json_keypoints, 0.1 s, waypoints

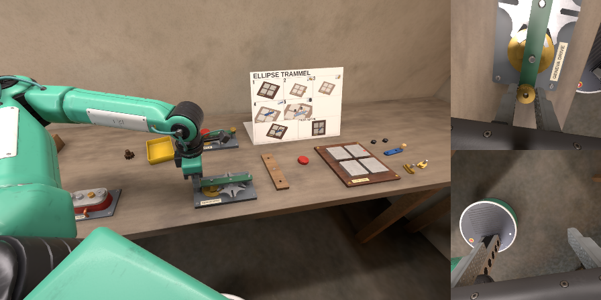R 340 -449 1261, 0 0 -100, 0 -100 0, 110. L 393 249 921, 0 0 -100, -84 -54 0, 24. Base. Head 24 41. Camera 130 34 1333, 68 31 -66, 41 -91 0
{"right": {"points": [340.7, -449.2, 1381.3, 340.5, -384.0, 1261.4, 340.4, -514.0, 1261.2]}, "left": {"points": [392.7, 248.7, 1041.2, 374.7, 236.9, 921.2, 411.4, 260.6, 921.3]}, "base": [0.0, 0.0, 0.000], "head": [0.421, 0.721]}

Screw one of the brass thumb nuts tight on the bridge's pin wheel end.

{"right": {"points": [340.4, -449.3, 1381.2, 340.3, -384.1, 1261.3, 340.3, -514.1, 1261.1]}, "left": {"points": [392.8, 248.7, 1039.2, 372.2, 234.2, 919.2, 413.8, 263.2, 919.3]}, "base": [-0.2, 0.4, 0.000], "head": [0.406, 0.720]}
